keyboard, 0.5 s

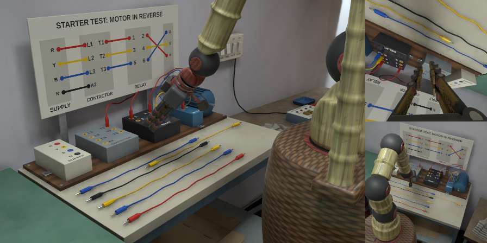R -94 428 1133, -54 75 39, -30 26 -92, 19. Base. Camera 561, 0 35 93, 100 1 0

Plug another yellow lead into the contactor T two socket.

> d6 f10 s25 k11 q24 l28
